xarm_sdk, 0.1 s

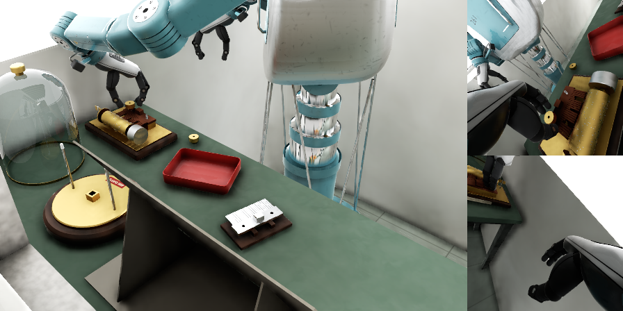R 323 -89 95, 0 0 -100, 100 0 0, 55, tips 15 12 124, 21 82 126, 4 82 125. L 468 196 73, 0 0 -100, 83 56 0, 31, tips 15 -23 124, 23 -70 125, 6 -70 125. Base. Camera -24 1139 617, 19 -80 -57, -98 -22 -1
right.set_servo_cartesian([322.9, -89.2, 94.6, -180.0, 0.0, 90.0])
right.set_gripper_position(485)
right.move_thumb(15.2, 12.1, 124.2)
right.move_index(21.1, 81.8, 125.6)
right.move_middle(4.2, 82.0, 125.4)
left.set_servo_cartesian([468.0, 195.8, 73.1, -179.8, 0.2, 123.8])
left.set_gripper_position(279)
left.move_thumb(14.8, -23.4, 123.9)
left.move_index(23.4, -70.1, 125.3)
left.move_middle(5.8, -69.7, 124.7)
base.move(0.0, 0.0, 0.0)

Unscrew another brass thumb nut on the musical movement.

right.set_servo_cartesian([322.7, -89.0, 94.7, -180.0, 0.0, 90.0])
right.set_gripper_position(489)
right.move_thumb(15.3, 11.4, 124.4)
right.move_index(21.1, 82.6, 125.7)
right.move_middle(4.2, 82.2, 125.4)
left.set_servo_cartesian([468.1, 195.9, 70.1, -180.1, 0.0, 123.8])
left.set_gripper_position(276)
left.move_thumb(14.9, -24.0, 123.8)
left.move_index(23.4, -70.2, 125.3)
base.move(0.0, 0.1, 0.0)
